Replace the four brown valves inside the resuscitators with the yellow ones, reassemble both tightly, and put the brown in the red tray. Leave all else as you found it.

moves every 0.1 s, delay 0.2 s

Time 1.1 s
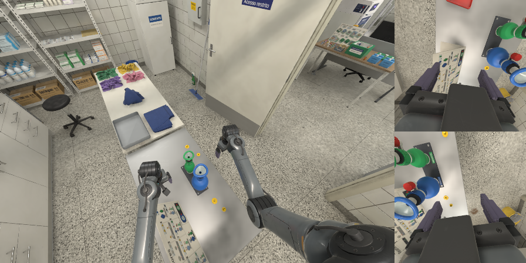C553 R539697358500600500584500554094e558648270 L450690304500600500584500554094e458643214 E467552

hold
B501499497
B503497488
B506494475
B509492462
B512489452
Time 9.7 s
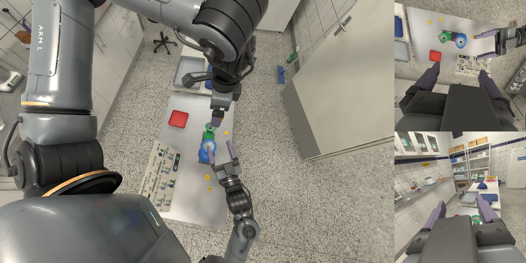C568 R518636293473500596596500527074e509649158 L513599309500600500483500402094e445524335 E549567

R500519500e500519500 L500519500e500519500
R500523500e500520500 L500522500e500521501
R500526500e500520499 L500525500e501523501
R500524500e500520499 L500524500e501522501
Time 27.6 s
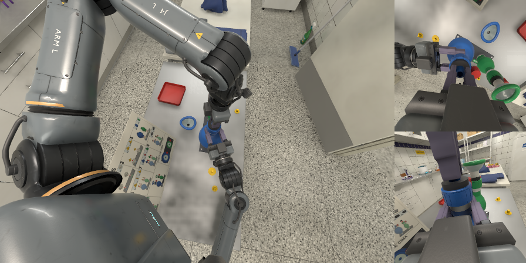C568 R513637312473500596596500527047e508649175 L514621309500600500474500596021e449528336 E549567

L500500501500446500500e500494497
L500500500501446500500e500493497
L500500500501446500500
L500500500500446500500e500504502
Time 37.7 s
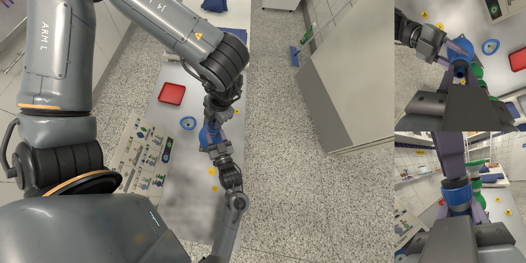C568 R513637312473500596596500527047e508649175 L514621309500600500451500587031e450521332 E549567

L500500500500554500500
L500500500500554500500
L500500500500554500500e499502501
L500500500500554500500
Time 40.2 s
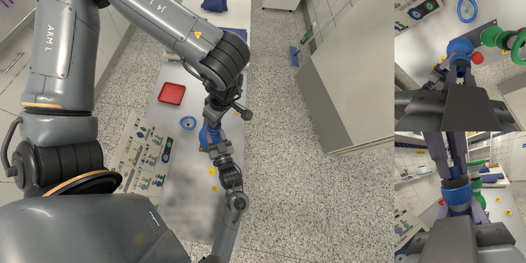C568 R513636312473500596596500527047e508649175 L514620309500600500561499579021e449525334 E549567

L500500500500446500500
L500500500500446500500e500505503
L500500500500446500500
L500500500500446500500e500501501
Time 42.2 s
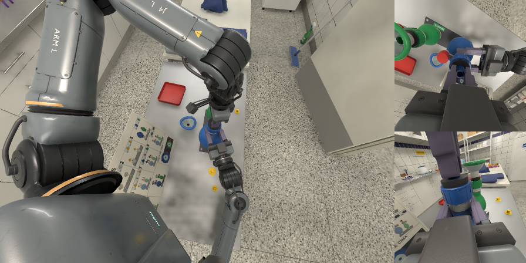C568 R513637312473500596596500527047e508649175 L514620309500600500515500401021e449528336 E549567

hold
hold
hold
L500500500500522500500
L500500500500544500500e501493496
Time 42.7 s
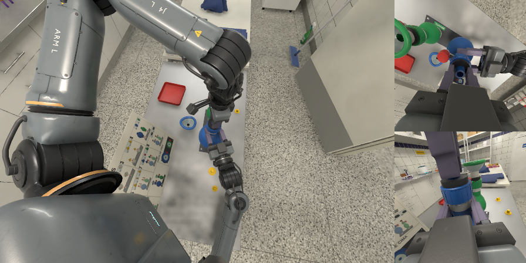C568 R513637312473500596596500527047e508649175 L514620309500600499517499401031e449528336 E549567

L500500500500552500500
L500500500500553500500
L500500500500553500500e501493496
L500500500500552500500
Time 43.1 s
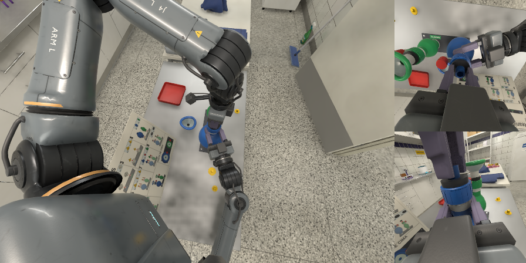C568 R513637312473500596596500527047e508649175 L514620309500600499465499406031e449526335 E549567

L500500500500552500500
L500500500500552499500e500492495
L500500500500552499500
L500500500500552500500
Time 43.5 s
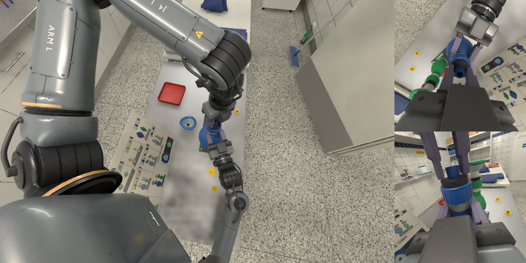C568 R513637312473500596596500527047e508649175 L514620309499600500409499460031e449524334 E549567

L500500500500552500500e501493495
L500500500500553500500
L500499500500553500500e500499500
L500500500500552500500e499504503
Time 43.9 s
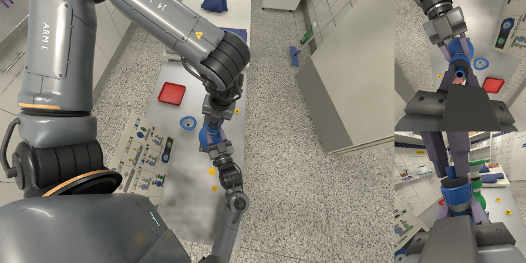C568 R513637312473500596596500527047e508649175 L514620309500600500407500537031e449521332 E549567

L500500501500552500500
L500500500500552500500
L501500500500552500500e500500500
L500500500500552500500
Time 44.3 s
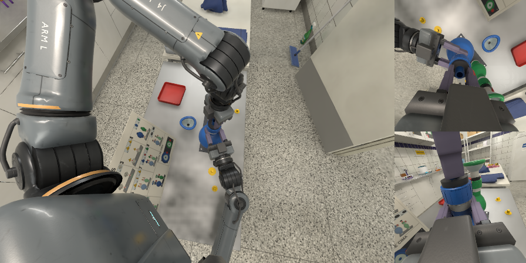C568 R513637312473500596596500527047e508649175 L514620309500600500462500592031e449521332 E549567

L500500500500552500500
L500500500500553500500
L500500500500553500500
L500500500500552500500e499506504
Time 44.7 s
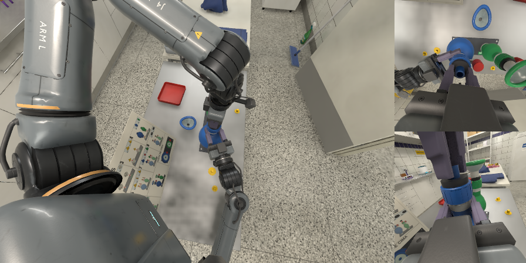C568 R513637312473500596596500527047e508649175 L514620309500600500539500592031e449520331 E549567

L500500500500552500500
L500500500499549500500
L500500500500530500500
L500500500500510500500
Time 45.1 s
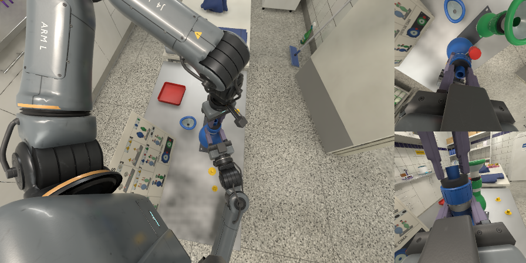C568 R513637312473500596596500527047e508649175 L514620309500600500596500528031e449520332 E549567

L500500500500502500500
L500500500500500500470
hold
hold
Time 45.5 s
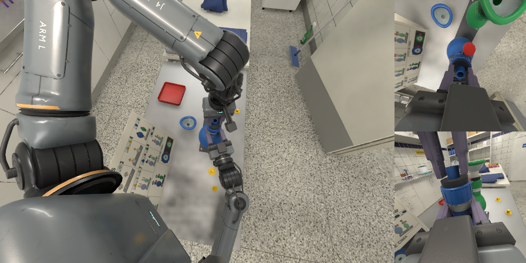C568 R513637312473500596596500527047e508649175 L514620309500600500600500510031e449520332 E549567

hold
hold
hold
L500500500500496500500
L500500500500478500500
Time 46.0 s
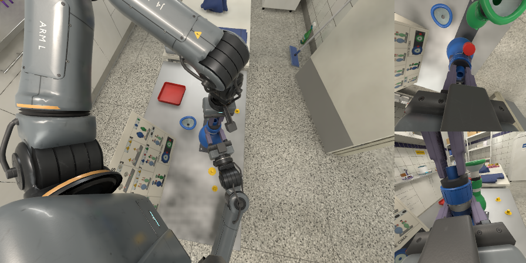C568 R513637312473500596596500527047e508649175 L514620309500600500599500510021e449520332 E549567

L500500500500459500500
L500500500500449500500e500504503
L500500500500448500500
L500500500500448500500
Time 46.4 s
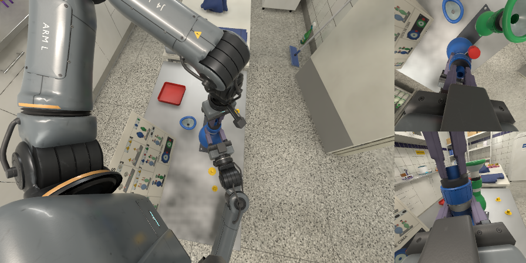C568 R513637312473500596596500527047e508649175 L514620309500600500581500559021e449522333 E549567

L500500500500448500500e500506503
L500500500500447500500
L500500500500447500500
L500500500500448500500e500504503
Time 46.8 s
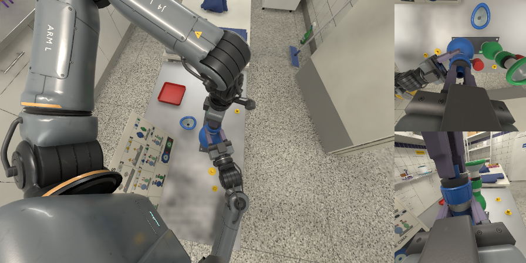C568 R513637312473500596596500527047e508649175 L514620309500600500525500597021e449524334 E549567

L500500500500448500500
L500500500500447500500
L500500500500447500500e500505502
L500500500500448500500
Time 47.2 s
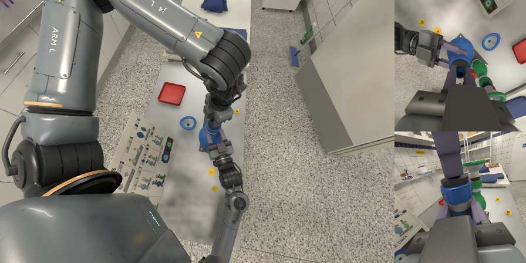C568 R513637312473500596596500527047e508649175 L514620309500600500448500585021e449527336 E549567

L500500500500448500500e500502501
L500500500500448500500e500494497
L500500500500448500500
L500500500500447500500e500501501
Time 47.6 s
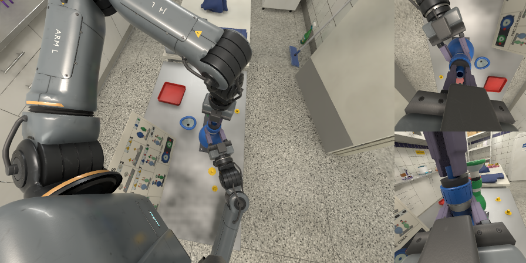C568 R513637312473500596596500527047e508649175 L514620309500600500401500513021e449527336 E549567

L500500500500447500500
L500500500500448500500e500502501
L500500500500448500500e500495497
L500500500500447500500
